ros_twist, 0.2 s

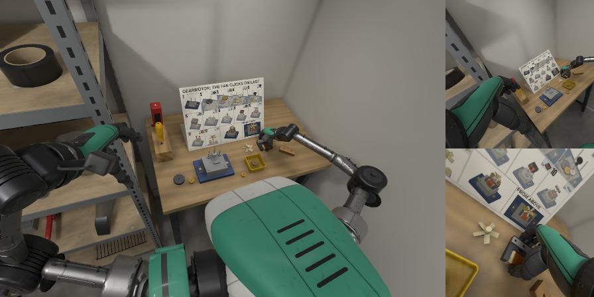R 616 -294 16, 0 0 -100, 99 11 0, 58, tips 16 11 124, 20 83 125, 3 84 125, -13 84 122, -28 81 109. L 277 253 458, 14 -37 -92, -96 17 -21, 90, tips 15 6 125, 21 -99 125, 4 -100 125, -12 -100 122, -28 -99 105. Base. Camera -21 163 850, 59 -22 -77, -22 -97 11

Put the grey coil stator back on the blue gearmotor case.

right_twist: {linear: {x: 0.000, y: 0.000, z: 0.014}, angular: {x: 0.00, y: 0.00, z: 0.00}}
right_gripper: {position: 0.043}
right_thumb: {thumb_x: -0.006, thumb_y: -0.038, thumb_z: 0.018}
right_index: {index_x: 0.002, index_y: 0.020, index_z: 0.003}
right_middle: {middle_x: 0.003, middle_y: 0.009, middle_z: 0.005}
right_ring: {ring_x: 0.000, ring_y: 0.000, ring_z: 0.000}
right_little: {little_x: 0.000, little_y: 0.000, little_z: 0.000}
left_twist: {linear: {x: 0.000, y: 0.000, z: 0.000}, angular: {x: 0.00, y: 0.00, z: 0.00}}
left_gripper: {position: 0.090}
left_thumb: {thumb_x: 0.000, thumb_y: 0.000, thumb_z: 0.000}
left_index: {index_x: 0.000, index_y: 0.000, index_z: 0.000}
left_middle: {middle_x: 0.000, middle_y: 0.000, middle_z: 0.000}
left_ring: {ring_x: 0.000, ring_y: 0.000, ring_z: 0.000}
left_little: {little_x: 0.000, little_y: 0.000, little_z: 0.000}
cmd_vel: {linear: {x: 0.000, y: 0.000}, angular: {z: 0.00}}
